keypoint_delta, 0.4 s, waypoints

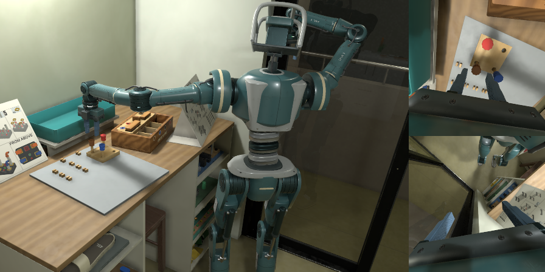R 431 397 1791, -1 100 0, -88 -1 -47, 110. L -461 735 1511, -1 100 -1, 91 1 -41, 42. Base. Camera 869, 3 43 90, 100 -7 0

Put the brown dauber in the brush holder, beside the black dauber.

R500500500 L498509495499500499499500499 B500500500
